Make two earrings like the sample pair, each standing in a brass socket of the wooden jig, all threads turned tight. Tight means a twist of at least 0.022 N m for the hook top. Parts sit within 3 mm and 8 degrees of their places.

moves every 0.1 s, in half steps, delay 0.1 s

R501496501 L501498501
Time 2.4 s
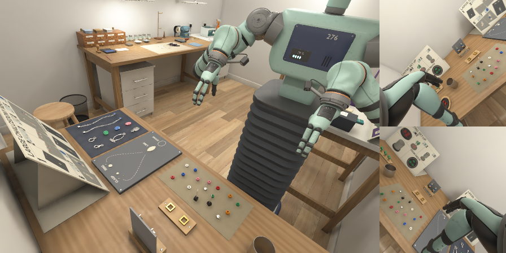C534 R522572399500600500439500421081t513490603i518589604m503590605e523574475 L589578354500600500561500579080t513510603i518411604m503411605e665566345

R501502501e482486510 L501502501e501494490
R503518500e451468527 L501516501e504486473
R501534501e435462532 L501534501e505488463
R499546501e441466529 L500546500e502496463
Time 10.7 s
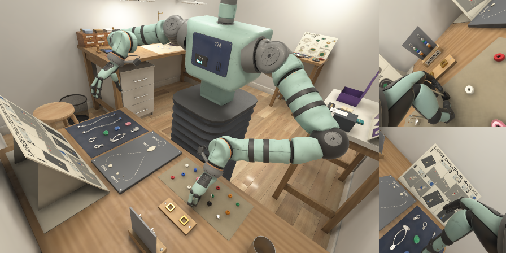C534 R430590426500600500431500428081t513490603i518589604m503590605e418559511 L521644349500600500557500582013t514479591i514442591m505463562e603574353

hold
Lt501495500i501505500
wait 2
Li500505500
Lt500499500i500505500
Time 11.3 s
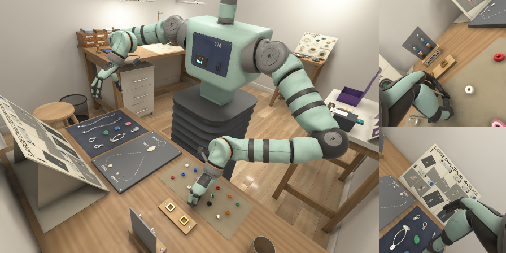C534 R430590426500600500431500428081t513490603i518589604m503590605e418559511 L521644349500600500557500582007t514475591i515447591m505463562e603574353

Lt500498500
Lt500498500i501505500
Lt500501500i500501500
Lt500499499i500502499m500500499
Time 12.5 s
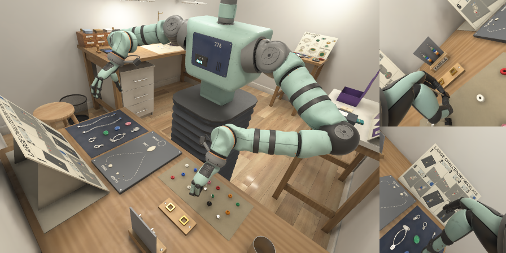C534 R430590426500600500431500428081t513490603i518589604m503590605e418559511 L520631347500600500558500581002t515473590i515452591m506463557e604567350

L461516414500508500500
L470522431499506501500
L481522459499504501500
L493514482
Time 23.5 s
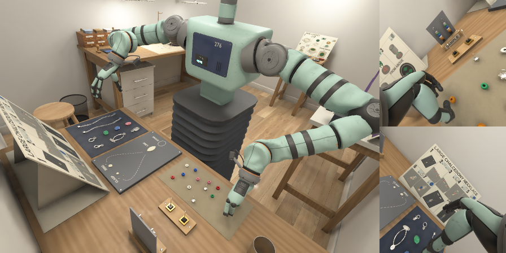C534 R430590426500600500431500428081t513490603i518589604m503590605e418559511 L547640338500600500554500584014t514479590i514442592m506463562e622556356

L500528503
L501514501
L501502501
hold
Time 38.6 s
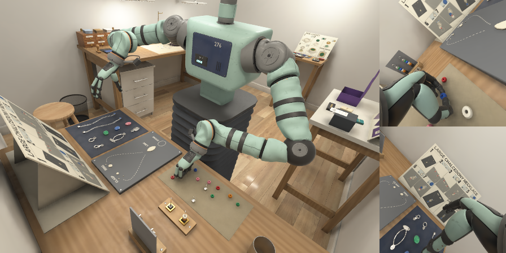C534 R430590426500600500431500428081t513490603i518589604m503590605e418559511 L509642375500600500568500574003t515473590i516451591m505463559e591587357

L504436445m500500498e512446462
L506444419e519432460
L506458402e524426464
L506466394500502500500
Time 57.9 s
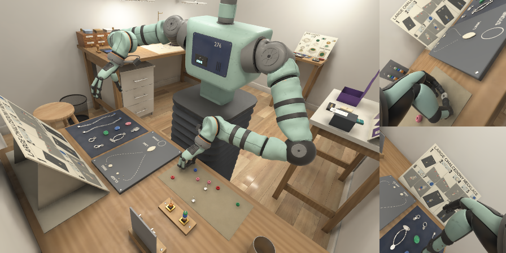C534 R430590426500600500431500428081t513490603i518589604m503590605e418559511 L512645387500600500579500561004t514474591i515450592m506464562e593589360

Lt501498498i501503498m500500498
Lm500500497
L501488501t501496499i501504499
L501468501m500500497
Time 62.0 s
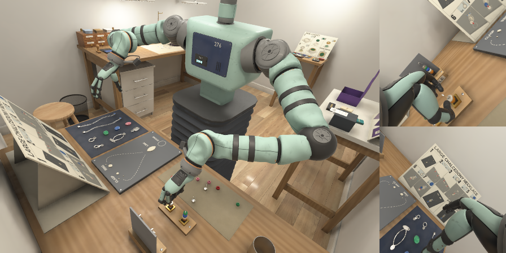C534 R430590426500600500431500428081t513490603i518589604m503590605e418559511 L502628343499600500570501572014t514480591i515443592m506463559e592569347

L548502597501510499500
L551518603501512499500
L551524603501512499500e527530524
L549524601501512499500e524534527
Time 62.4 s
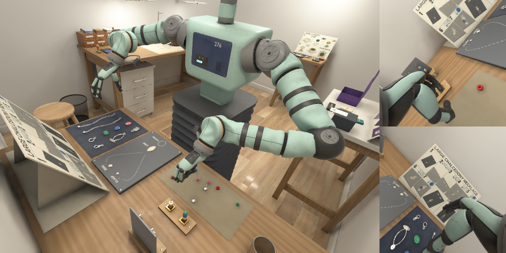C534 R430590426500600500431500428081t513490603i518589604m503590605e418559511 L511629361499600500574501567014t514479591i514442592m506463562e598572350

L546524593500510500500e523538531
L532524565500508500500e516530527
L517522537
L509514517
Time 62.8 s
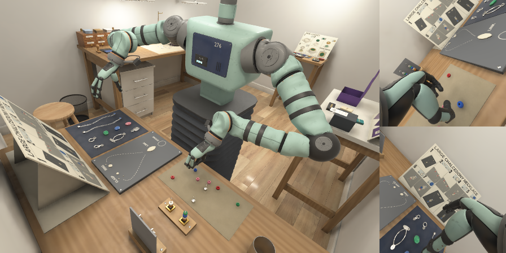C534 R430590426500600500431500428081t513490603i518589604m503590605e418559511 L520634380499600500579501561014t514479591i514442592m506463562e603580356

hold
hold
hold
L501516499
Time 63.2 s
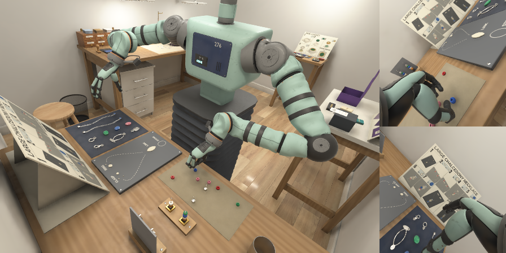C534 R430590426500600500431500428081t513490603i518589604m503590605e418559511 L521637382500600500579500561014t514479591i514442592m506463562e603581358

L501534499
L501536501
L501530501
L501516501
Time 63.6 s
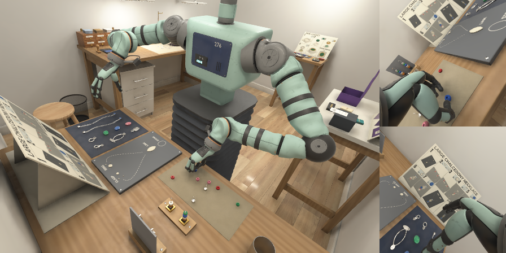C534 R430590426500600500431500428081t513490603i518589604m503590605e418559511 L521643381500600500579500561014t514479591i514442592m506463562e603584359

hold
hold
Lt500497500i500503500
Lt500495500i500505500
Li500505500
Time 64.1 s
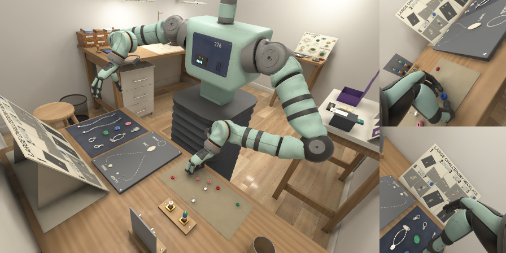C534 R430590426500600500431500428081t513490603i518589604m503590605e418559511 L521645381500600500579500561010t514477591i514445592m506463562e603584360

Li500505500
Lt500498500i501505500
Lt500498500i501505500
Lt500498500i501505500
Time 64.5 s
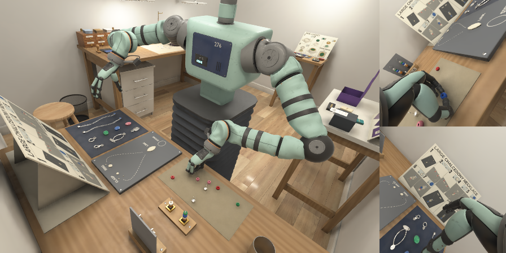C534 R430590426500600500431500428081t513490603i518589604m503590605e418559511 L521645381500600500579500561004t514474591i515450592m506463562e603584360

Lt500501499i500501499
Lt500499498i500502498m500500499
Lt500497498i500502498m500500497
L501496501t501496499i501503499
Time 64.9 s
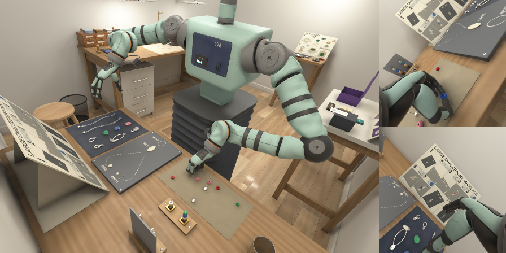C534 R430590426500600500431500428081t513490603i518589604m503590605e418559511 L521645381500600500579500561004t514474590i515452591m506463562e603584360

L501480501m500500497
L499460496i501504499m500500497e497482486
L490446473500498500500t500496499e487468473
L475442448500494500500m500500497
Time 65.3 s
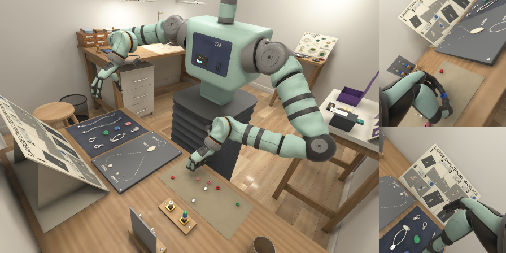C534 R430590426500600500431500428081t513490603i518589604m503590605e418559511 L520638379500600500579500561003t515473590i516452592m506463557e602580357

L462450424500492500500
L455462409500490500500
L454468402500488500500t501496498i500504498m500499498
L454470402500486500500e466466472
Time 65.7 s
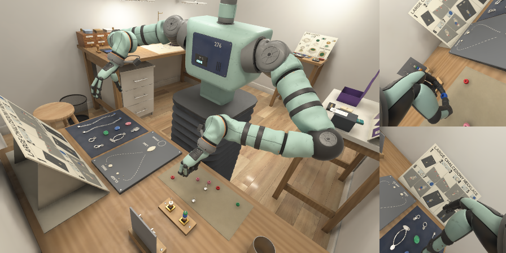C534 R430590426500600500431500428081t513490603i518589604m503590605e418559511 L511630362500600500575500566002t514473590i516452592m506463555e599574351

L455474403497488500500e463470475
L457482410497490500500
L470496437
L484506465499496501500
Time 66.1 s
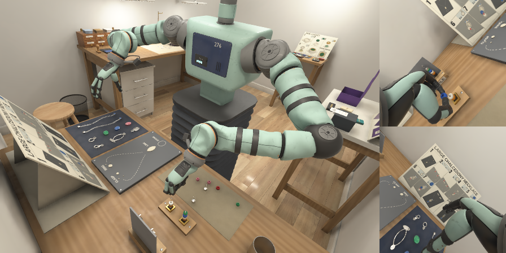C534 R430590426500600500431500428081t513490603i518589604m503590605e418559511 L501626341501600500569499572003t514473590i515452592m506462554e590567346

L494506486499498501500
hold
hold
L501498501
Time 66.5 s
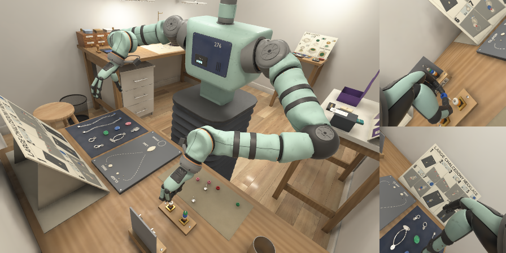C534 R430590426500600500431500428081t513490603i518589604m503590605e418559511 L500627339500600500569500573003t514473590i515452592m506462554e589568346

L501500501
L501506501
L501514501
L501520501
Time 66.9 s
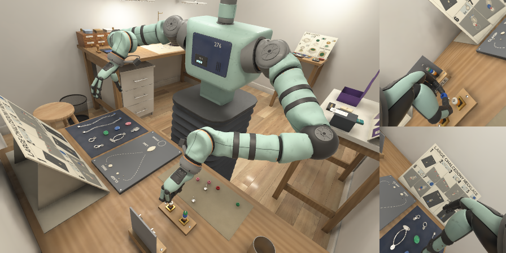C534 R430590426500600500431500428081t513490603i518589604m503590605e418559511 L500629339500600500569500573003t514473590i515452592m506462554e589569346

L501522501
L501524501
L501522501
L501512501
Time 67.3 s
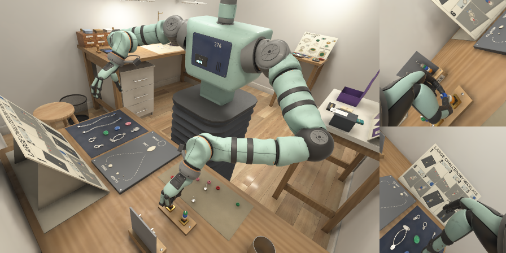C534 R430590426500600500431500428081t513490603i518589604m503590605e418559511 L500634339500600500569500573003t514473590i515452592m506462554e588572347

L501502501
hold
hold
Lt500498500i500502499
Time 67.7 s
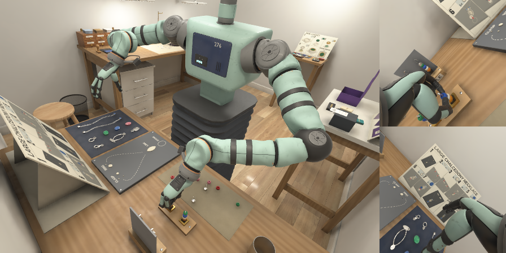C534 R430590426500600500431500428081t513490603i518589604m503590605e418559511 L500635339500600500569500573003t514473590i515452591m506462554e588573348

L501498501500502500500t500500501i500501500
L501496501t500501500i500499500
Lt500502500i500498500
Lt500502499i500497500
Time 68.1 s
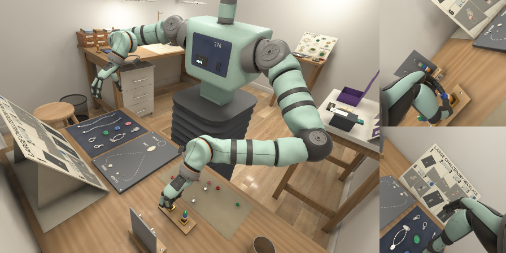C534 R430590426500600500431500428081t513490603i518589604m503590605e418559511 L500635339500600500569500572005t514474591i515451592m506462554e588572348

L501494501t500503500i500497500
L501480501t500506500i499492500m500501503
L506464503500498500500t500503500m500501505
L531456505500500500500m500501506
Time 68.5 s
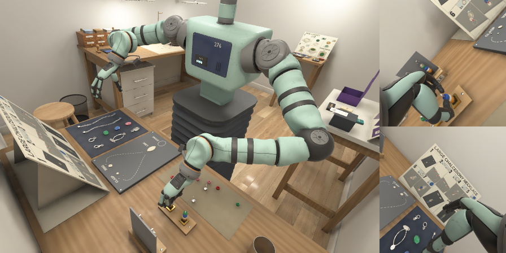C534 R430590426500600500431500428081t513490603i518589604m503590605e418559511 L500633339500600500569500572012t514479590i515446592m506463555e589572347

L562458511500504500500m500500505
L588476513500506500500e578446503
L603498514500508500500m500500502
L609510517500510500500
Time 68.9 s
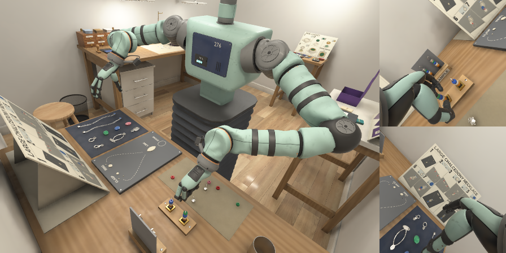C534 R430590426500600500431500428081t513490603i518589604m503590605e418559511 L515626341500600499571501570013t514479590i514442592m506463561e600563347

L609516517501510499500
L608520516501510499500
L605520516501510499500
L602518516500508500500
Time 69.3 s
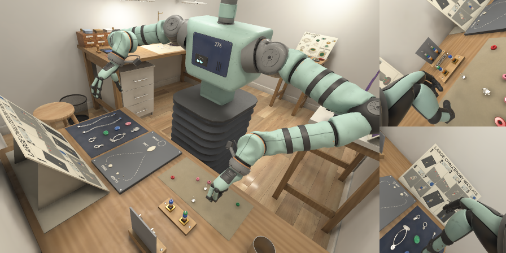C534 R430590426500600500431500427081t513490603i518589604m503590605e418559511 L538631344500600499576501565013t514479590i514442592m506463562e619551353

L595518514500508500500
L567520512
L535520507
L514514503
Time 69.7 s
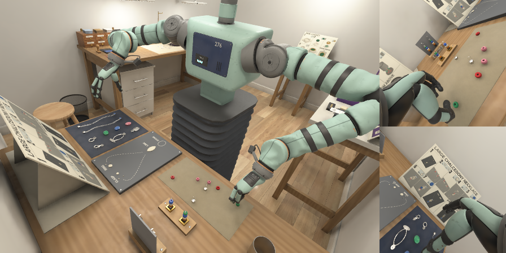C534 R430590426500600500431500428081t513490603i518589604m503590605e418559511 L556636347500600499579501561013t514479590i514442592m506463562e629541360

hold
L500496503500502500500
hold
L501498501500500500500
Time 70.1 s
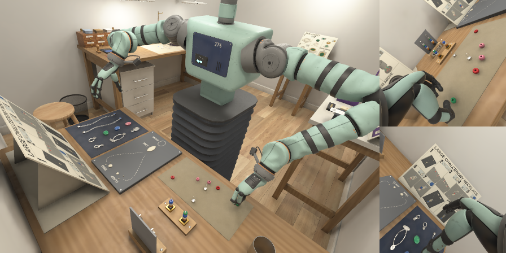C534 R430590426500600500431500428081t513490603i518589604m503590605e418559511 L556637347500600500580500560013t514479590i514442592m506463562e629541360

L501498501
L501500501
L500516500
L500532500
L500534503
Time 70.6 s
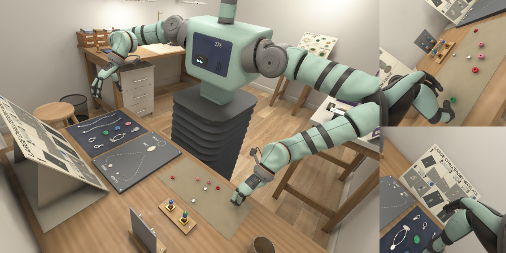C534 R430590426500600500431500428081t513490603i518589604m503590605e418559511 L556640347500600500580500560013t514479590i514442592m506463562e629546360

L501528501
L501516501
hold
hold
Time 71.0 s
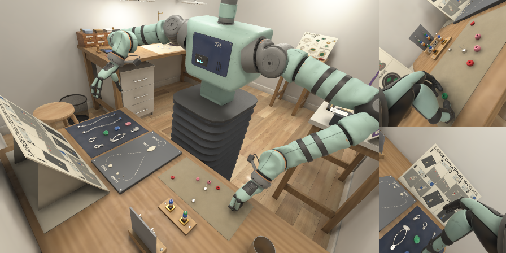C534 R430590426500600500431500428081t513490603i518589604m503590605e418559511 L556645346500600500580500560013t514479590i514442591m506463562e629550361

Lt500498500i500503500
Lt500495500i500505500
hold
Li500505500
Li500504500
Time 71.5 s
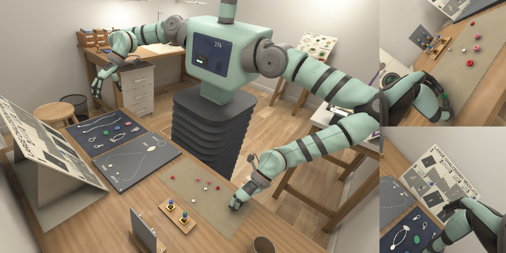C534 R430590426500600500431500428081t513490603i518589604m503590605e418559511 L556645347500600500580500560008t514476590i515446591m506463562e629550361

Lt500499500i500504500
Lt500498500i500504500
Lt500497500i500504500
Lt500501500i500501500
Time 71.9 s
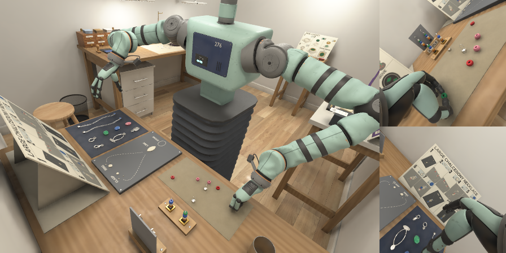C534 R430590426500600500431500428081t513490603i518589604m503590605e418559511 L556645347500600500580500560004t514474590i515450591m506463562e629550361

Lt500499499i500501499
L501494501t501498498i501502498m500500497
L501480501
L496464501t501497499i501503499
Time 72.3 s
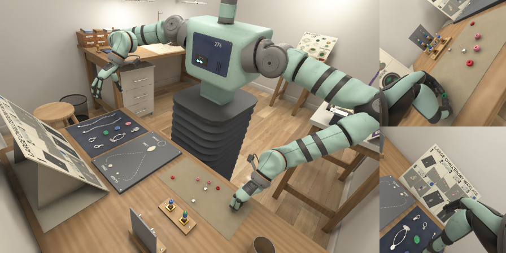C534 R430590426500600500431500428081t513490603i518589604m503590605e418559511 L557645347500600500580500560003t514473590i515451591m506463561e629550361

L473448499500498500500m500500497e486466483
L448442494500494500500
L421452490500492500500t500497499i500503499m500500497
L402466488500492500500m500500497
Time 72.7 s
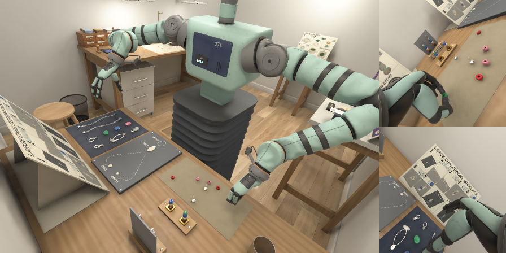C534 R430590426500600500431500428081t513490603i518589604m503590605e418559511 L551635346500600500578500562002t515473590i516452591m506463557e626544358

L395472487500492500500
L395474487500492500500i500503499m500499498
L394476488500492500500
L394476488499490501500
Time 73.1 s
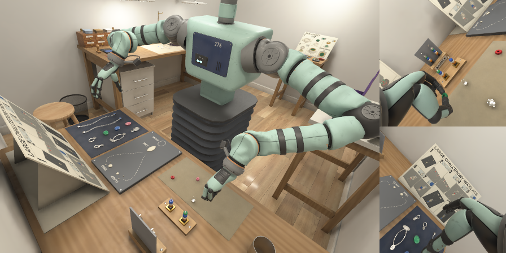C534 R430590426500600500431500428081t513490603i518589604m503590605e418559511 L528629342500600500574500567002t515473590i516452591m506463555e613555351

L397482488499490501500e409542476
L405490488499492501500
L431500491
L462508496499498501500
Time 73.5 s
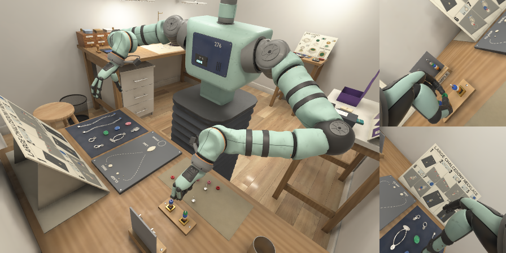C534 R430590426500600500431500428081t513490603i518589604m503590605e418559511 L505626339500600500569500572002t515473590i515452591m506462554e594565346

L487506499
hold
hold
hold
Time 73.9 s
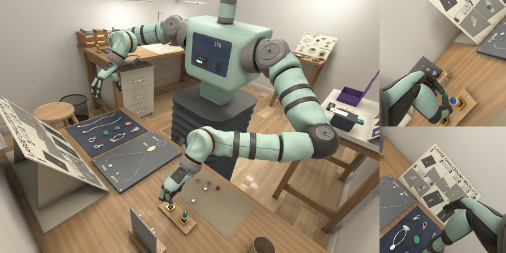C534 R430590426500600500431500428081t513490603i518589604m503590605e418559511 L500627339500600500569500573002t515473590i515452591m506462554e589568346

L500504500
L500510500
L501512501
L503512503t500496499i501504498
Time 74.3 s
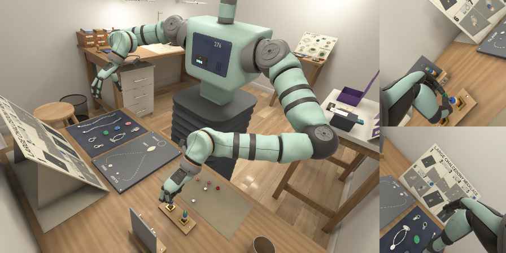C534 R430590426500600500431500428081t513490603i518589604m503590605e418559511 L500629339500600500569500573002t515473590i515452591m506462554e589569346

L501512501
L501512501
L501506501
L501500501
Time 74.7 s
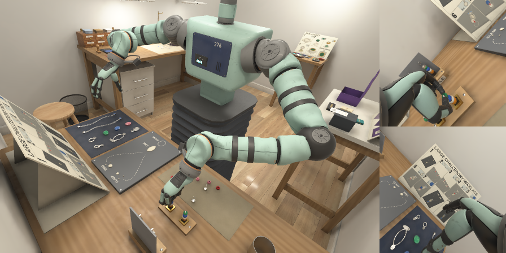C534 R430590426500600500431500428081t513490603i518589604m503590605e418559511 L500633339500600500569500573002t515472590i516452591m506462554e589571347

hold
L501498501
hold
hold
hold
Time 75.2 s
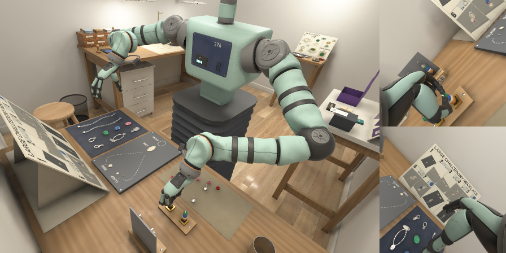C534 R430590426500600500431500428081t513490603i518589604m503590605e418559511 L500633339500600500569500573002t515472590i516452591m506462554e589571347

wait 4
L501498501500498500500t500498500i500503499
Lt500499500i500501500
L501498501500498500500t500501500i500499500
hold
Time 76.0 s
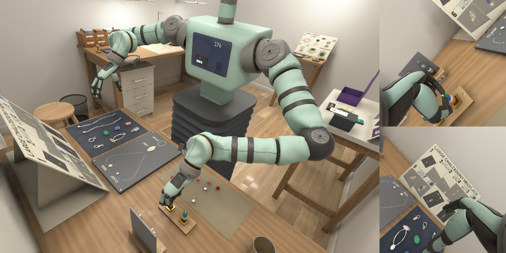C534 R430590426500600500431500428081t513490603i518589604m503590605e418559511 L500633339500600500568500573002t515473590i515452592m506462554e588571347

L501496501t500502500i500498500
L501492501t500503500i500497500
L501480501500502500500t499506500i499492500m500500501
L507466504500498500500t500506501i499492500m500501504
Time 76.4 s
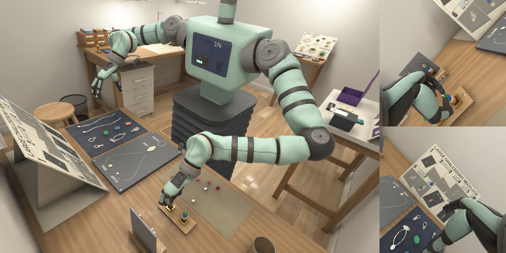C534 R430590426500600500431500428081t513490603i518589604m503590605e418559511 L500632339500600500568500574006t515475590i516449592m506462554e588571347

L536468515500476500500t500503500m500501506
L565480530500452500500m500501506
L578508537500444500500m500500504e530524518
L575534534500446500500m499500503
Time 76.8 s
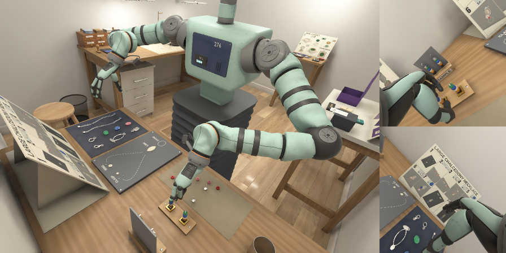C534 R430590426500600500431500428081t513490603i518589604m503590605e418559511 L509627343499600500549500587013t514480590i515442592m506464560e593570348

L551540522499462499500
L526534511499482499500
L510520507
hold
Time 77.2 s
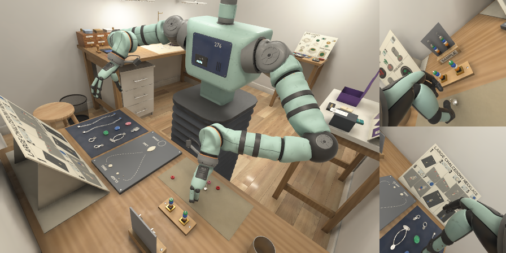C534 R430590426500600500431500428081t513490603i518589604m503590605e418559511 L519635347499600500528500596013t514479590i515442592m505464562e597577352

hold
L501498501
L501502501500498500500
L501518501
L503536500
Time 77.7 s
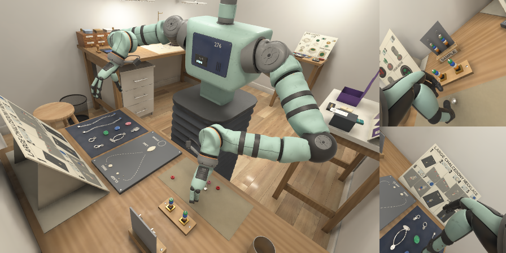C534 R430590426500600500431500428081t513490603i518589604m503590605e418559511 L519636347500600500527500596013t514479590i515442592m505464562e597578353

L501540501
L501532501
L501518501
hold
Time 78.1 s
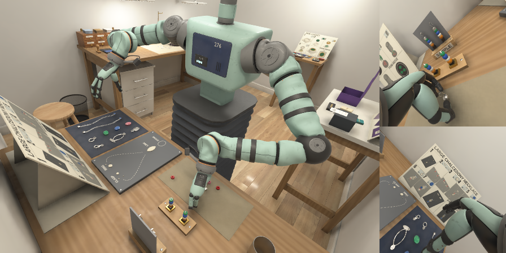C534 R430590426500600500431500428081t513490603i518589604m503590605e418559511 L519644347500600500527500596013t514479590i515442592m505464562e596581355

hold
Lt500497500i500503500
Lt500495500i500505500
hold
Li500505500
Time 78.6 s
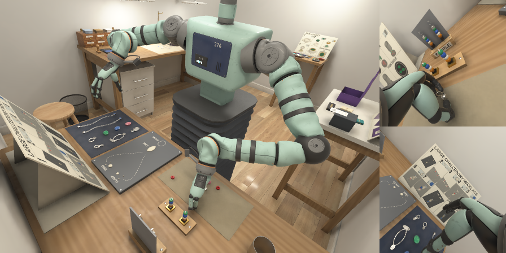C534 R430590426500600500431500428081t513490603i518589604m503590605e418559511 L519645347500600500527500596009t514476590i515445591m505464562e596582355

Lt500498500i500505500
hold
Lt500498500i500505500
Lt500498500i500505500
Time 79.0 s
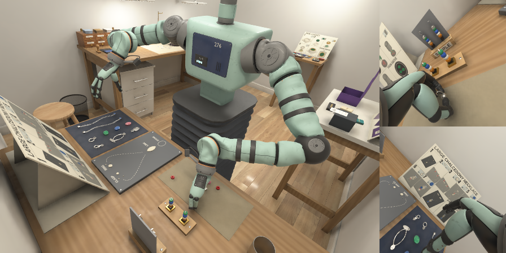C534 R430590426500600500431500428081t513490603i518589604m503590605e418559511 L519645347500600500527500596004t514474590i515449592m505464562e596582355

Lt500497500
Lt500500499i500501499
Lt501498498i501503498m500500498
Lm501500497
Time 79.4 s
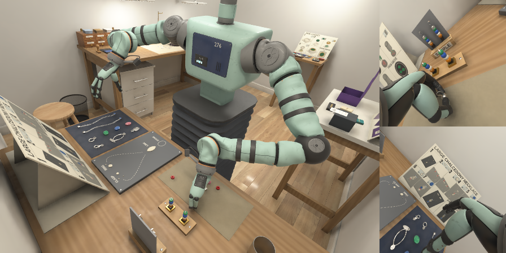C534 R430590426500600500431500428081t513490603i518589604m503590605e418559511 L519645347500600500527500596002t514473591i515452592m505464562e596581355

L501494501t501496498i501504498
L501480501t500496499m500500497e499488493
L501464499500498500500m500500497
L496440490500486500500
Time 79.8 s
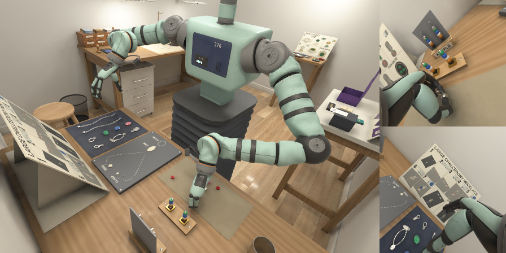C534 R430590426500600500431500428081t513490603i518589604m503590605e418559511 L519642347500600500527500596002t515473590i516452591m505464558e597579354

L491424477500470500500m500500497
L484430459500446500500e452508492
L478448445500426500500e425520497
L478470448501428499500
